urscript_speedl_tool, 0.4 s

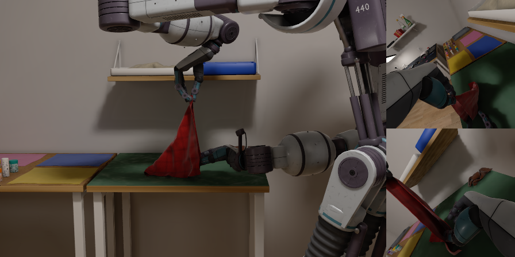R 15 381 1892, -94 24 22, 23 -1 97, 31, tips 22 32 153, 30 83 155, 6 83 154. L -13 161 1897, 1 100 -7, 100 -1 5, 0, tips 22 -48 154, 30 -66 155, 6 -60 154. Base. Camera 1202, 0 14 99, 100 1 0

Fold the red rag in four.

speedl(in_tool([-0.004, 0.000, 0.000, 0.00, 0.00, 0.00]), a=5) # right
rq_move(189) # right
set_thumb([0.000, 0.000, 0.000]) # right
set_index([0.000, -0.002, 0.000]) # right
set_middle([0.000, 0.000, 0.000]) # right
speedl(in_tool([0.000, 0.000, 0.000, 0.00, 0.00, 0.00]), a=5) # left
rq_move(255) # left
set_thumb([0.000, 0.000, 0.000]) # left
set_index([0.000, 0.000, 0.000]) # left
set_middle([0.000, 0.000, 0.000]) # left
set_base([0.000, 0.000, 0.000])
